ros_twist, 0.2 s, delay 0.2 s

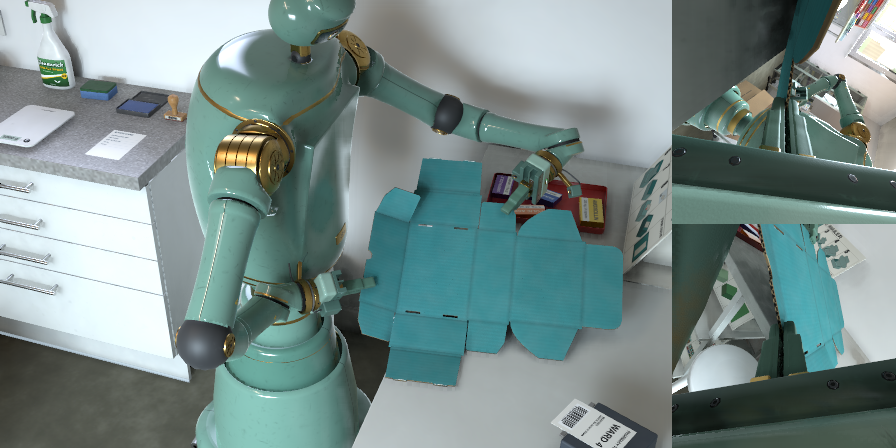R 239 -84 69, 71 69 -12, 47 -35 81, 3. L 473 160 145, -41 -82 -40, 4 -45 89, 2. Base. Camera 666 -1429 1153, -29 78 -55, 94 33 -2

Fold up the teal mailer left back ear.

right_twist: {linear: {x: -0.002, y: 0.031, z: -0.058}, angular: {x: -0.69, y: -0.06, z: -0.06}}
right_gripper: {position: 0.000}
left_twist: {linear: {x: -0.013, y: 0.031, z: -0.126}, angular: {x: 0.62, y: -0.33, z: -0.04}}
left_gripper: {position: 0.000}
cmd_vel: {linear: {x: 0.000, y: 0.000}, angular: {z: 0.00}}
